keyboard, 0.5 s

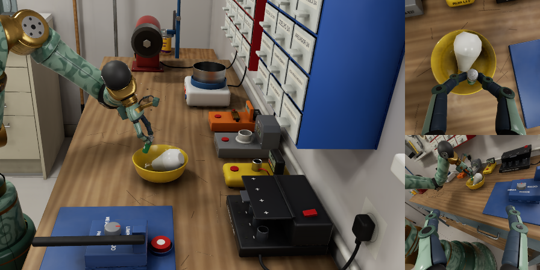R -386 385 644, 72 28 63, 55 32 -77, 83, tips 0 -50 96, 0 49 97. L -102 471 890, 44 89 -7, -16 0 -99, 9, tips 0 10 96, 0 -10 96. Camera 585, 3 45 89, 100 -6 0

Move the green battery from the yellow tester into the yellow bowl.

L> f49 x9
